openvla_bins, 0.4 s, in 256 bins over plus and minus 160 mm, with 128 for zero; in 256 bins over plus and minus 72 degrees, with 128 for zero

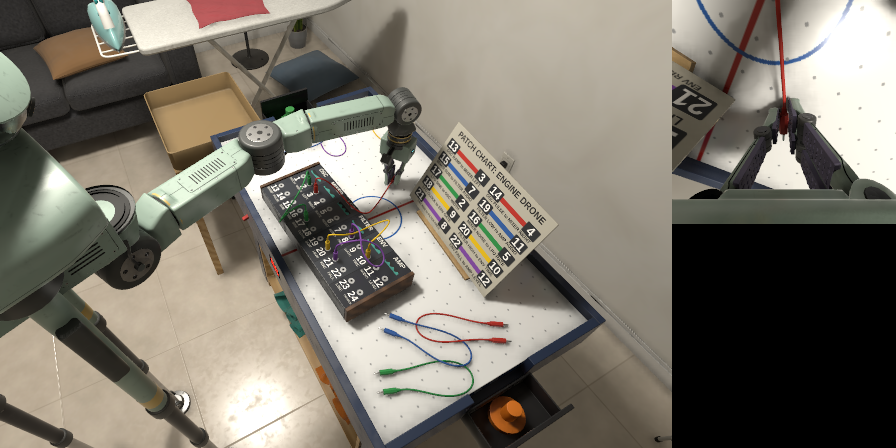R 167 -134 1221, 0 63 78, -86 -40 33, 11. Base. Camera 1660, 0 -63 -78

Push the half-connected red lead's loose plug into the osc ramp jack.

118 87 64 126 122 99 16 128 128 128
